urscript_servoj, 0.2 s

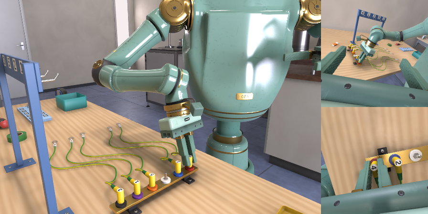R joints 24 52 -41 121 -159 93 -17, 394 -233 46, 24 20 -95, 62 -78 -1, 13. L joints 24 57 -36 133 133 -39 133, 335 68 288, 9 -99 -7, -99 -9 8, 110. Torso joints 393. Camera 954 -331 362, -96 4 -29, 5 100 -1
servoj([0.4148, 0.9098, -0.7138, 2.1129, -2.7811, 1.6206, -0.2931]) # right
rq_move(225) # right
servoj([0.4217, 0.9993, -0.6270, 2.3165, 2.3127, -0.6781, 2.3223]) # left
rq_move(0) # left
set_torso([0.393])

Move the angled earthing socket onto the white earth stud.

servoj([0.4480, 0.9297, -0.7056, 2.1502, -2.7613, 1.6642, -0.2907]) # right
rq_move(255) # right
servoj([0.4183, 1.0003, -0.6247, 2.3170, 2.3155, -0.6789, 2.3188]) # left
